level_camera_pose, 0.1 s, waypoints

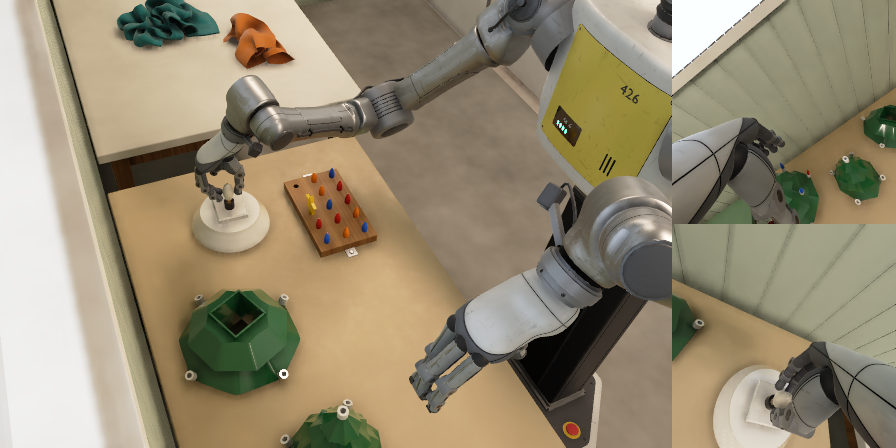R -173 954 927, 22 97 4, -97 22 -8, 24, tips 15 30 134, 26 70 135, 6 71 135, -11 46 60. L 184 617 349, 0 100 0, 91 0 41, 104, tips 9 10 133, 25 -112 135, 6 -113 135, -11 -113 131. Base. Camera 1059, 4 75 66, 100 -6 0
R457738482522597504403522492024t500500500i500500500m500500500r500500500 L546654337500600500591500541104t500500500i500500500m500500500r500500500 B500500500

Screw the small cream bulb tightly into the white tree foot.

R456738481529591530437541435032t499495500i500503500m501503500r500499509
